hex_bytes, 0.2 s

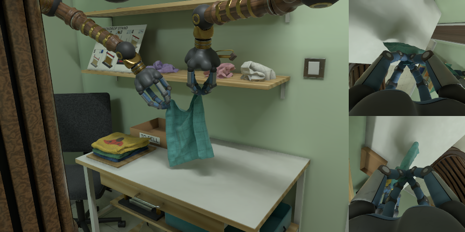R 95 232 1134, -2 96 28, -77 16 -62, 5, tips 0 -13 174, 10 -3 172, 0 11 172, -10 1 172. L -48 310 1253, 56 83 -3, 69 -45 56, 1, tips 0 11 176, 10 2 175, 0 -10 174, -10 -1 175. Base. Camera 617, -1 28 96, 100 4 0

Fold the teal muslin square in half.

84184183B7C681968FFFF8008008008008008008008008008008008008167C27AC89A84E8A3FFF800800800800800800800800800800800800800800800
